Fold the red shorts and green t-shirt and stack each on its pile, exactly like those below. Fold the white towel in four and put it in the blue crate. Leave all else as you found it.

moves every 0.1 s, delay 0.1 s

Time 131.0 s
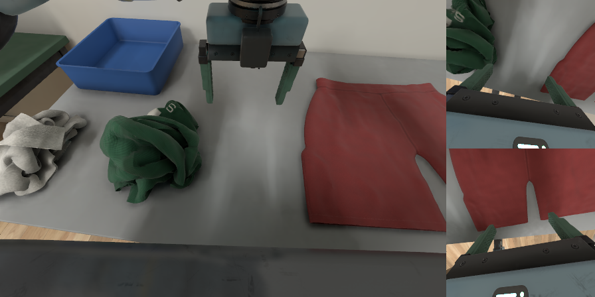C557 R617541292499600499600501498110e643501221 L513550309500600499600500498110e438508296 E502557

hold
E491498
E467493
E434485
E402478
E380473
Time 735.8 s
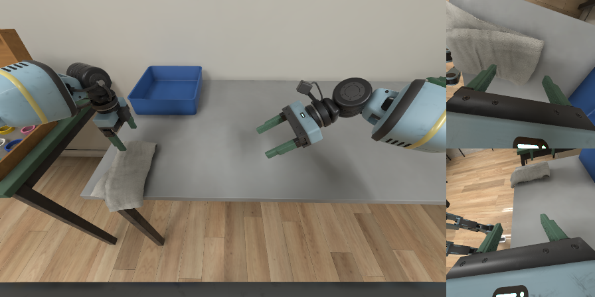C548 R529583329418556489486500599080e626546277 L420604355504600504499496600097e389539282 E500549

L500485496505500498500
L500492497
hold
hold
hold
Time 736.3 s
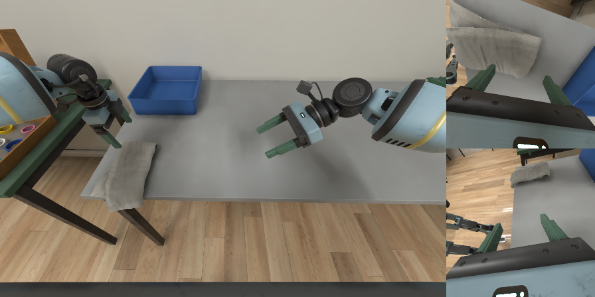C548 R529583329418556489486500599080e626546277 L420598353507599511499489599100e384536277 E500549

hold
hold
B491500500
B476500500
B461500500
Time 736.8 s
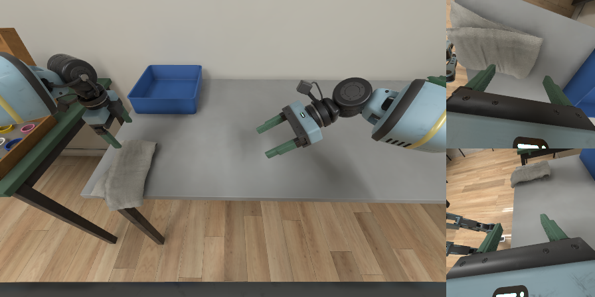C549 R529583328418556488486501599080e626546275 L420599352507599510499490600100e384536276 E500549

B451500501
B449500501
B455500500
B467500500
B483500500
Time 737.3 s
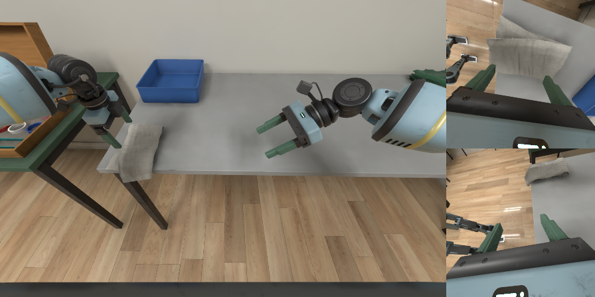C548 R529582329418556489486500599080e626547280 L420598353507599511499489599100e384536280 E500549

hold
hold
hold
hold
hold
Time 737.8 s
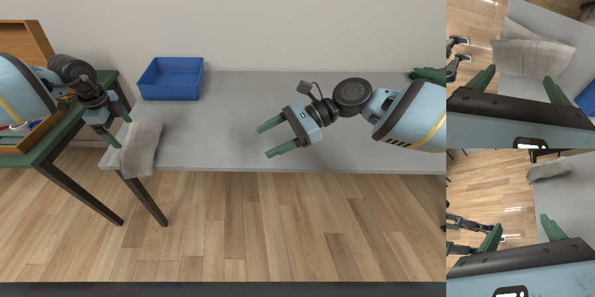C549 R529583329418556489486500599080e626546277 L420598353507599510499490599100e384536277 E500549

hold
hold
L500500496503500499500
L500500490505500499500
L500501487507501498500
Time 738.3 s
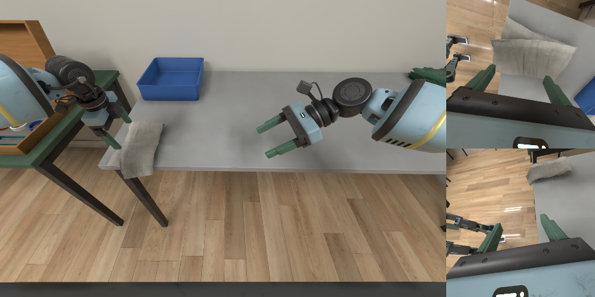C549 R529583329418556489486500599080e626546277 L420598351507599513498487599100e383536276 E500549

L501502486508501498503
L500503485509501498500
L500504485510501498500
L501506484510501497500
L501507485511501497500
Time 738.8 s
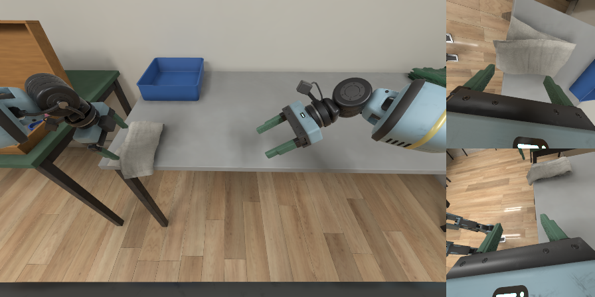C548 R529583329418556489486500599080e626546277 L421599343511595530499470595103e373538265 E500549

L501508486511501497500
L501509488511501497503
L500510489511501497500
L500510491512501497500
L501512492511502497500
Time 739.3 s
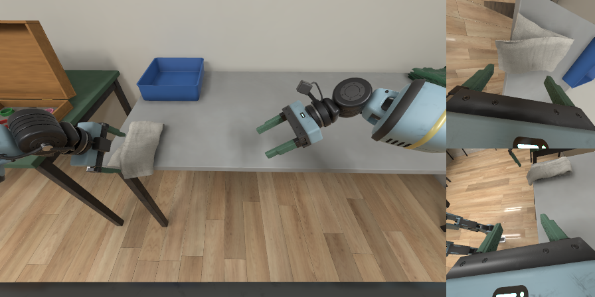C548 R529583329418556489486500599080e626546277 L421605336517584551499448586106e365543249 E500549

L501514493510502497500
L500515494509502498500
L500516495509502498500
L500516496508502498500
L500515497507501498500
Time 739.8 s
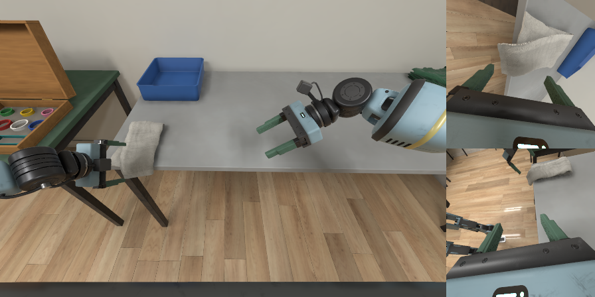C548 R529583329418556489486500599080e626546277 L421612333522574563500435576106e362546243 E500549

L499514498507501498500
L499512498506501498500
L500507499
hold
hold
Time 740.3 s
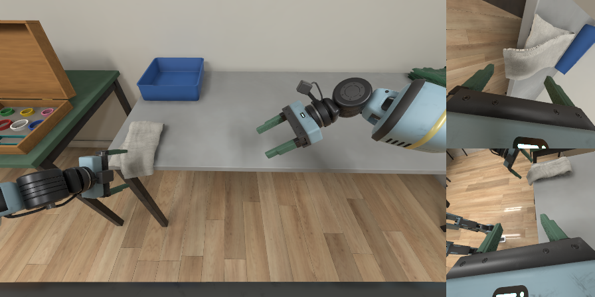C548 R529583329418556489486500599080e626546277 L421618332525567570499428570106e362550240 E500549

hold
hold
L502504503
L505508507
L506510509e505503514
L506511510
